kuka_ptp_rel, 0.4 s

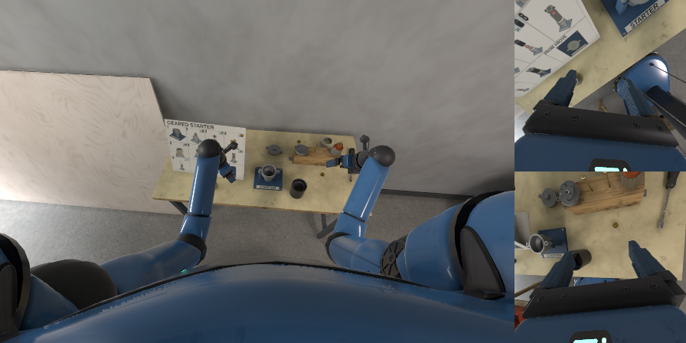R joints 33 10 106 21 -97 159, 514 -402 243, 44 14 -89, -6 -98 -18, 94. L joints -12 13 100 5 -102 136, 530 99 214, 16 -12 -98, -84 -54 -8, 80. Torso joints 845. Base. Camera 98 -6 935, 51 -4 -86, -7 -100 0

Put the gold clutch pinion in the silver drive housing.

R: PTP_REL {A1 0.10, A2 0.07, A3 -0.17, A4 0.06, A5 0.04, A6 -0.10}
L: PTP_REL {A1 8.08, A2 -5.65, A3 -3.55, A4 6.13, A5 16.61, A6 4.66}
L: GRIP(66.3)
